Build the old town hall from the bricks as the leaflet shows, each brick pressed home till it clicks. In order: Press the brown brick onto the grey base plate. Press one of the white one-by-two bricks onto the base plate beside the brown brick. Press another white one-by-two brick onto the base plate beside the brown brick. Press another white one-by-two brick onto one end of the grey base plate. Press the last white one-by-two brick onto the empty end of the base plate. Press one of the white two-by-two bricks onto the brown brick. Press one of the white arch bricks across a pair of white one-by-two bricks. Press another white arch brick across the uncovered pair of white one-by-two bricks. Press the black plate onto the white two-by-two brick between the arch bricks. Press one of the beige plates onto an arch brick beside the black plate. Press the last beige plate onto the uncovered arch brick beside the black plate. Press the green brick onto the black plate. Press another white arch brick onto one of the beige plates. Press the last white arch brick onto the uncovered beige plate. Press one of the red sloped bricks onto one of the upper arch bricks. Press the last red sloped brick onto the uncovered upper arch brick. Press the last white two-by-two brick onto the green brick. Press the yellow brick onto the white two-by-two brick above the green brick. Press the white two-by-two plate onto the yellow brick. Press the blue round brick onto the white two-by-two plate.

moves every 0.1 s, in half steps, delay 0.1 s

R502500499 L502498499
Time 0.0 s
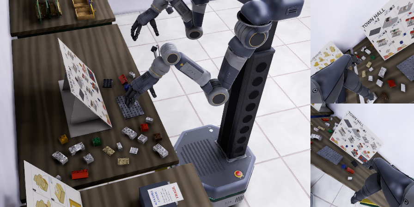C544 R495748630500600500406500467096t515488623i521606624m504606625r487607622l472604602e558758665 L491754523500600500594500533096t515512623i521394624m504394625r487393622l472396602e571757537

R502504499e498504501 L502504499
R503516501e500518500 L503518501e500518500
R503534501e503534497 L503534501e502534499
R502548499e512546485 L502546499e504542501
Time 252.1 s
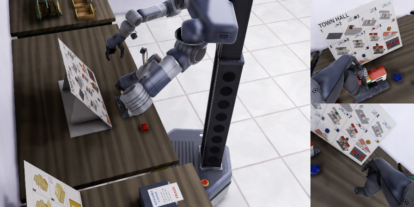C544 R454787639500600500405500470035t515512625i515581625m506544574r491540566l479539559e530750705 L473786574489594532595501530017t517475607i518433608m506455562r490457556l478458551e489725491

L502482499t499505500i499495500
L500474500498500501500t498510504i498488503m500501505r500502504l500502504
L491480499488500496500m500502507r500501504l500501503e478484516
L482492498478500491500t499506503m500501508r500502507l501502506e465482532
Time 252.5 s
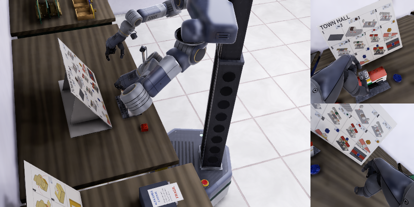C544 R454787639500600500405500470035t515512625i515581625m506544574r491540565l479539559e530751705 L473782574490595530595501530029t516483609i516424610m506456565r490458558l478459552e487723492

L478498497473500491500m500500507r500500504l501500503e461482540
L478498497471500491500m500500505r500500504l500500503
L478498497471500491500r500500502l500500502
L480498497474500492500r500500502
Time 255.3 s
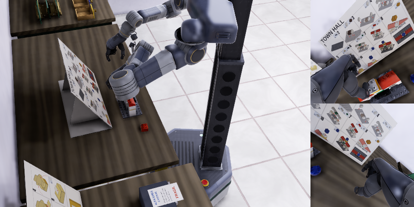C544 R455788637500600500403500475035t515512625i515581625m506544574r491540566l479539559e529754702 L466780568500600500596500529034t515487610i515419611m506457574r490460566l479461560e481716498

R534524435500538500500 L505498413500508500500e576448409
R542528421502544499500 L507500395500510500500e609438395
R544530416503548501500 L509500382500510500500e639426397
R543532419501548502500 L509500378500510500500e654418419
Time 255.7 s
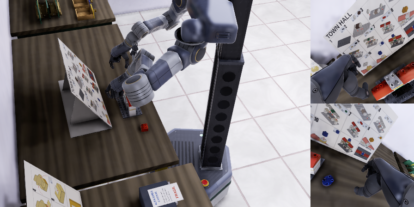C544 R463794622501600500400501504035t515512625i515581625m506544574r491540566l479539559e525767684 L467781548500600500597500522034t515487610i515419611m506457574r490460566l479461560e503703477

R537526431500542500500 L509502382500510500500e652418445
R530520449500532500500 L508506393502510499500e635430473
R519514465500522500500 L507516419500508500500e591462488
R510510481500512500500 L504526447501506502500e553494494
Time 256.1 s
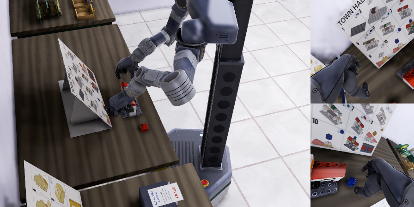C544 R470799608500600500405500533035t515512625i515581625m506544574r491540565l479539559e524774667 L468782523500600500599500515034t515487610i515419611m506457574r490460566l479461560e531689470

R505504492500506500500 L501528474
L500522494500500500500
L501512504
hold
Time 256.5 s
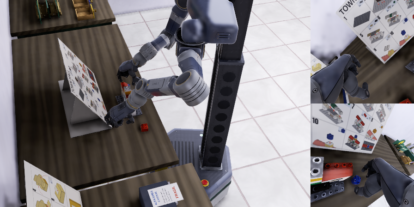C544 R471800606500600500407500537035t515512625i515581625m506544574r491540565l479539559e524775665 L468787518500600500599500513034t515487610i515419611m506457574r490460566l479461560e534692469

hold
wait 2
R501500502
R501500504
L503496503
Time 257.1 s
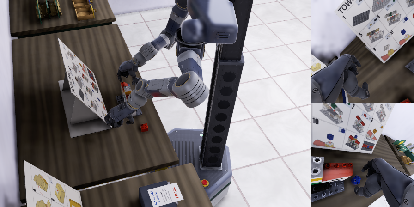C544 R471800606500600500407500537035t515512625i515581625m506544574r491540565l479539559e524775665 L469788518500600500599500513034t515487610i515419611m506457574r490460566l479461560e534692469

hold
L501498502
hold
R501502502t500504500i500496500
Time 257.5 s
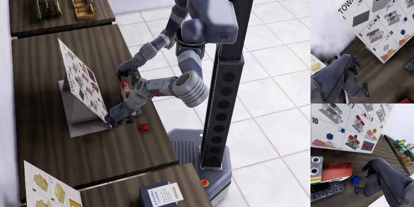C544 R471800606500600500407500537035t515512625i515581625m506544574r491540566l479539559e524775665 L469787518500600500599500513034t515487610i515419611m506457574r490460566l479461560e534692469

R501510502t500505500i500495500
R503520501i500495500
R503528501t500505500i500495500
R501532502t500504500i500495500
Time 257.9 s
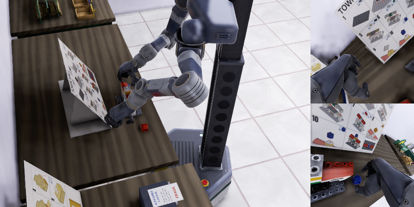C544 R471804606500600500407500537028t515517625i515576625m506544574r491540565l479539559e526775666 L468787518500600500599500513034t515487610i515419611m506457574r490460566l479461560e534692469

R501522502t500504500i500495500
R503512501t500505500i500495500
Rt500505500i500495500
Rt500505500i500495500
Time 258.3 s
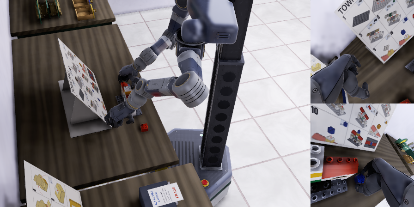C544 R471808606500600500407500537020t516522625i515570626m506544574r491540565l479539559e527776666 L468787518500600500599500513034t515487610i515419611m506457574r490460566l479461560e534692469

Rt500505500i500495500
Rt500504499i500496499
Rt500510497i501490497m500500498r499500499l500501499
Rt501516495i502484495m500500497r500500497l500500497
Rt501518495i502483495
Rm500500497r500500497l501500497
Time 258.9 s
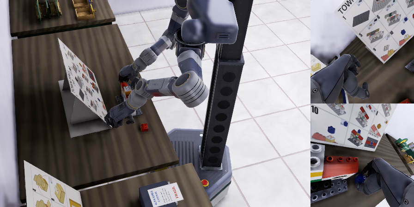C544 R471808606500600500407500537015t515525624i515567625m507544572r490540564l479539558e527776666 L468787518500600500599500513034t515487610i515419611m506457574r490460566l479461560e534692469

R501498502i503483495m500500497r500500497l501501497
R501490502m500500497
R503478501m500500497r500500497l500500498
R503460501m500500497r500500497l500500498
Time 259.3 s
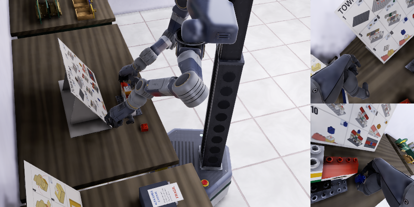C544 R471807606500600500407500537015t515525624i516567625m507544569r490540560l479540554e527775665 L468787518500600500599500513034t515487610i515419611m506457574r490460566l479461560e534692469

R503440501501498502500e468492494
R502418495501494502500m500500497r499501498l500501498e445486490
R504406488500492500500e430480483
R504422482499490498500m500500497
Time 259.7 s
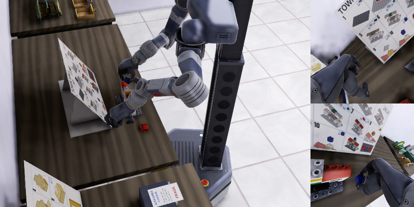C544 R471792605499600500406499534015t515525624i516567625m507544566r490541558l479540552e516773663 L469787518500600500599500513034t515487610i515419611m506457574r490460566l479461560e534692469

R503446480500488500500m500501498r500501499l500501499 L503498501
R503458478498486501500e502508459
R503460478498486501500e543530431
R505462479500486500500t502517496r500501499e554530421
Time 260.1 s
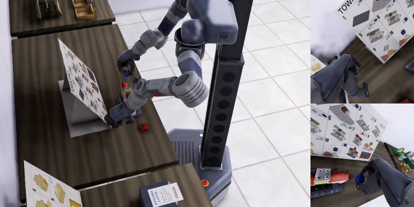C544 R471779600500600499403500525015t515525624i516567625m507545563r490542557l478541551e515774653 L468787518500600500599500513034t515487610i515419611m506457574r490460566l479461560e534692469

R507466466503476501500e531514433
R507472438503460501500e493496456
R508480421501452502500
R508490421498450501500
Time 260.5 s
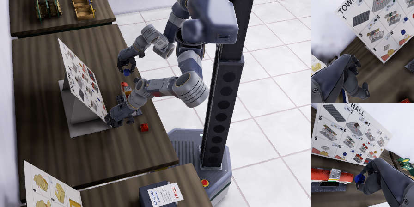C544 R472773589500600501400500502015t515526624i516567625m507545563r490542556l478541551e515774642 L469787518500600500599500513034t515487610i515419611m506457574r490460566l479461560e534692469

R507502432498456501500
R508512446500466500500
R507518466500478500500
R503520486498490501500
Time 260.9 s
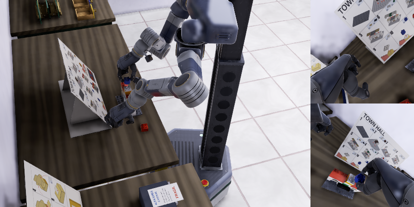C544 R474774575499600502404500472015t516526624i516567625m507545563r490542556l478541551e513773640 L469787518500600500599500513034t515487610i515419611m506457574r490460566l479461560e534692469

R501514497
hold
hold
R503500503
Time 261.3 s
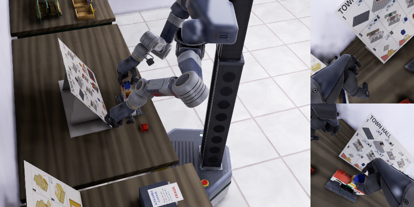C544 R474776574499600501405499470015t516526624i516567625m507545563r490542556l478541551e514773641 L469787518500600500599500513034t515487610i515419611m506457574r490460566l479461560e534692469

R503504503
R504506505499502503500
R502506506
R501504504
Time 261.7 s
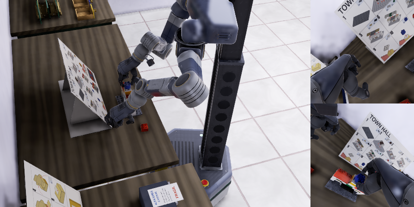C544 R474778574498600500404498471015t516526624i516567625m507545563r490542556l478541551e516774642 L469787518500600500599500513034t515487610i515419611m506457574r490460566l479461560e534692469

R503506501
R503508501
hold
hold
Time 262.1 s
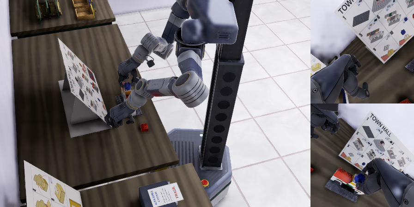C544 R474779574498600500404498471015t516526624i516567625m507545563r490542556l478541551e517775642 L469787518500600500599500513034t515487610i515419611m506457574r490460566l479461560e534692469

R501506502t502520495i502480494r500501500
R501510502t503522494i503478493
R503514501t503523493
R503518501
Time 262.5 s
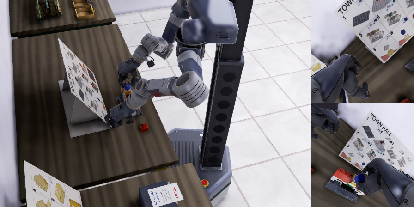C544 R474780574498600500404498471015t516526624i516566625m507545563r490543556l478541551e518775643 L469787518500600500599500513034t515487610i515419611m506457574r490460566l479461560e534692469

R503520501
R503520501501500497500
R503520501t502522493i503478492
hold
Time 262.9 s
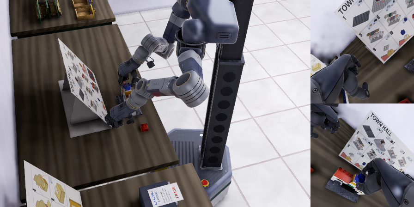C544 R474780574498600500404498471015t516526624i516566625m507545563r490543556l478541551e518775643 L469787518500600500599500513034t515487610i515419611m506457574r490460566l479461560e534692469

hold
R503514503t501512497i501489497
R503510503t500501500i500501500
R503504503t500499500i500502500
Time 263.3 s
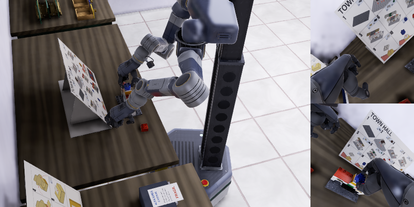C544 R474780574498600500404498471016t515525624i515567625m507545563r490543556l478541551e518775643 L469787518500600500599500513034t515487610i515419611m506457574r490460566l479461560e534692469

R503500503t500498500i500503500
R503496503t500496500i500503500
R503492501t500492500i500508500m500499503r500499502l500499501
R503482501t500484500i500516500m500499506r500500504l501497503
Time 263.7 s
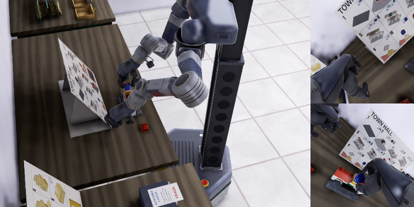C544 R474780574499600500404499471022t515521624i515572625m507545564r490543556l478541551e517775642 L469787518500600500599500513034t515487610i515419611m506457574r490460566l479461560e534692469

R503470501r500499504l500498505
R503450501t500491500m500500506r500497504
R503434501m500500506r500497504l500500502
R503446501r500499504l500501503
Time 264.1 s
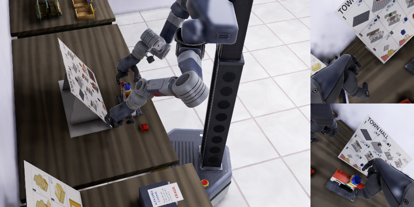C544 R474769574499600500404499471042t515508624i515585625m507544571r490540562l478539556e510771638 L469787518500600500599500513034t515487610i515419611m506457574r490460566l479461560e534692469

R501466502r500501504
R503478503r500500502
R503478503r500500502l501500501
R501480502
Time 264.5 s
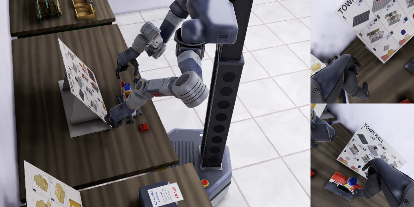C544 R474763574499600500404499471042t515507624i515586625m507544574r490540565l478540558e506768635 L469787518500600500599500513034t515487610i515419611m506457574r490460566l479461560e534692469

R501478502l501500501
R502478499l500499501
R502468493496500501500e520502456
R502474499e566518429
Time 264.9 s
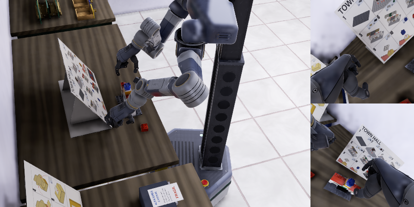C544 R473758573498600499404498471042t515507624i515586625m507544574r490540566l479539559e506767630 L468787518500600500599500513034t515487610i515419611m506457574r490460566l479461560e534692469

R504484505502500499500e577518430
R503486508e561506438
R500476506e555492434
R499454504e559472409
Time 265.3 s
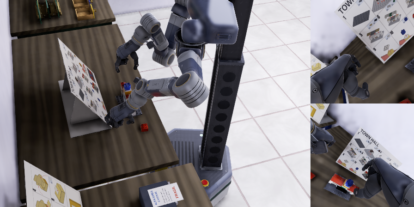C544 R474754574499600500404499471042t515507624i515586625m507544574r490540566l478539560e521768615 L469787518500600500599500513034t515487610i515419611m506457574r490460566l479461560e534692469

R503440501500500500500e557454399
R504452501e540454422
R505466502e523466451
R501482504500500500500e510482475
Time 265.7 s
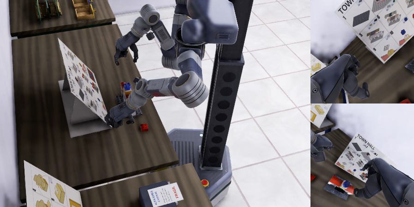C544 R474743574499600500404499471042t515507624i515586625m507544574r490540566l478539560e530760598 L469787518500600500599500513034t515487610i515419611m506457574r490460566l479461560e534692469

R501494504
hold
hold
hold
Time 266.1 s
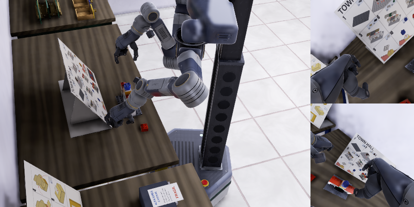C544 R474743574500600500404500471042t515507624i515586625m507544574r490540566l478539560e530759597 L469787518500600500599500513034t515487610i515419611m506457574r490460566l479461560e534692469

hold
hold
hold
hold
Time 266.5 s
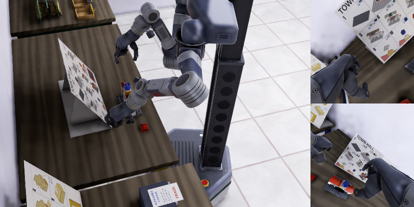C544 R474743574499600500404500471042t515507624i515586625m507544574r490540566l478539560e530759597 L469787518500600500599500513034t515487610i515419611m506457574r490460566l479461560e534692469

hold
hold
hold
hold
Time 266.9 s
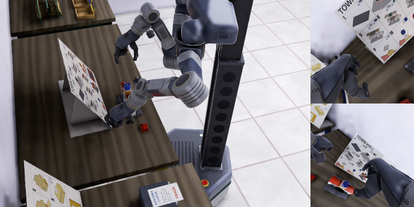C544 R474743574499600500404500471042t515507624i515586625m507544574r490540566l478539560e530759597 L469787518500600500599500513034t515487610i515419611m506457574r490460566l479461560e534692469

done
